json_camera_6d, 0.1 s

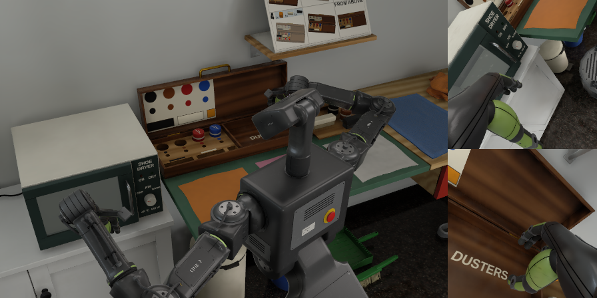R 201 -146 1888, -5 71 70, -31 -68 67, 57, tips 15 11 125, 24 83 125, 6 83 125, -10 40 66, -21 39 60. L -304 251 1288, 0 87 49, -11 49 -87, 96, tips 15 12 123, 21 -106 124, 4 -106 125, -13 -107 122, -28 -104 102. Base. Camera 1056, 0 -82 -57
{"right": {"position": [0.201, -0.146, 1.888], "rotation": [-0.951, 0.183, -0.249, -0.306, -0.678, 0.668], "gripper": 0.057, "thumb": [0.015, 0.011, 0.125], "index": [0.024, 0.083, 0.125], "middle": [0.006, 0.083, 0.125], "ring": [-0.010, 0.040, 0.066], "little": [-0.021, 0.039, 0.060]}, "left": {"position": [-0.304, 0.251, 1.288], "rotation": [0.994, 0.056, -0.099, -0.114, 0.489, -0.865], "gripper": 0.096, "thumb": [0.015, 0.012, 0.123], "index": [0.021, -0.106, 0.124], "middle": [0.004, -0.106, 0.125], "ring": [-0.013, -0.107, 0.122], "little": [-0.028, -0.104, 0.102]}, "base": [0.000, 0.000, 0.000]}

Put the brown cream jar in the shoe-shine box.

{"right": {"position": [0.244, -0.154, 1.900], "rotation": [-0.973, 0.141, -0.182, -0.228, -0.690, 0.687], "gripper": 0.057, "thumb": [0.015, 0.011, 0.125], "index": [0.024, 0.083, 0.125], "middle": [0.006, 0.083, 0.125], "ring": [-0.010, 0.040, 0.066], "little": [-0.021, 0.039, 0.060]}, "left": {"position": [-0.304, 0.250, 1.288], "rotation": [0.994, 0.056, -0.099, -0.114, 0.489, -0.865], "gripper": 0.096, "thumb": [0.015, 0.012, 0.123], "index": [0.021, -0.106, 0.124], "middle": [0.004, -0.106, 0.125], "ring": [-0.013, -0.107, 0.122], "little": [-0.028, -0.104, 0.102]}, "base": [0.000, 0.000, 0.000]}
